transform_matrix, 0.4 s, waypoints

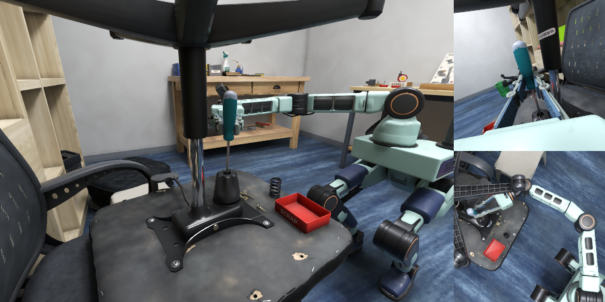R 704 -45 770, 45 89 0, 89 -45 2, 21. Base. Camera 942 390 886, -45 -83 -33, -88 47 0
matrix: -0.017 0.892 0.451 0.704 0.012 -0.451 0.893 -0.045 1.000 0.020 -0.003 0.770; gripper: 0.021
base: 0.000 0.000 0.000

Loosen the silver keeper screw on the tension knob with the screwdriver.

matrix: -0.018 0.812 0.584 0.703 0.005 -0.584 0.812 -0.045 1.000 0.018 0.007 0.778; gripper: 0.000
